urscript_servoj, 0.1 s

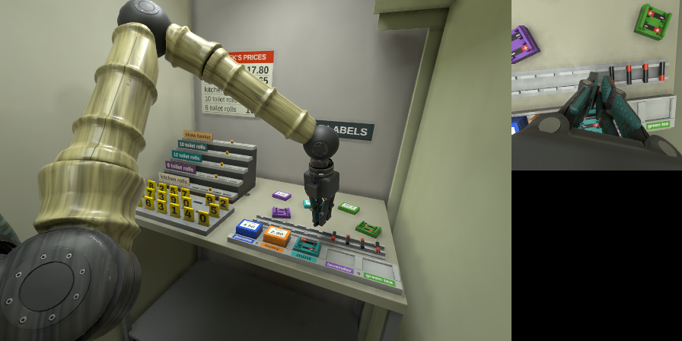R joints 136 3 -81 125 69 -50 -62, 326 -730 923, 13 -23 -97, -87 -50 0, 9. Torso joints 466. Camera -212 -368 1249, 92 -26 -30, -26 -96 4
servoj([2.3739, 0.0445, -1.4134, 2.1862, 1.2058, -0.8702, -1.0864])
rq_move(234)
set_torso([0.466])

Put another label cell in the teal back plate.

servoj([2.3290, 0.0163, -1.4388, 2.2111, 1.2176, -0.8805, -0.9382])
rq_move(255)
